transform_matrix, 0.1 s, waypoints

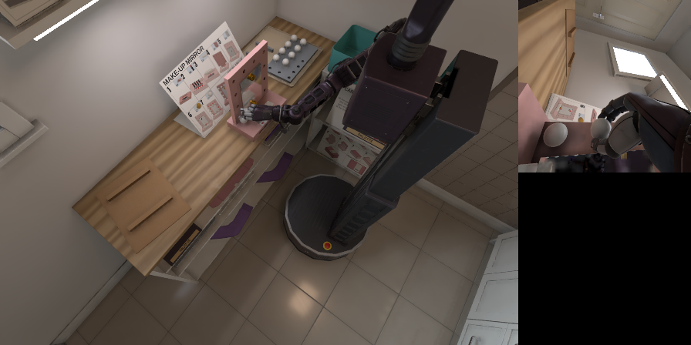R 492 29 939, 92 -15 -37, 32 83 46, 27, tips 12 19 104, 21 59 105, 6 59 105, -9 36 47, -19 35 43. Base. Camera 74 592 1817, 24 -36 -90, -87 -50 -4
matrix: -0.233 0.322 0.918 0.492 0.544 0.826 -0.151 0.029 -0.806 0.464 -0.367 0.939; gripper: 0.027; thumb: 0.012 0.019 0.104; index: 0.021 0.059 0.105; middle: 0.006 0.059 0.105; ring: -0.009 0.036 0.047; little: -0.019 0.035 0.043
base: 0.000 0.000 0.000

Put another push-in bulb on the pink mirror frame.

matrix: -0.234 0.322 0.917 0.494 0.544 0.825 -0.151 0.028 -0.806 0.463 -0.368 0.940; gripper: 0.012; thumb: 0.014 0.039 0.098; index: 0.019 0.048 0.102; middle: 0.005 0.049 0.102; little: -0.018 0.035 0.043
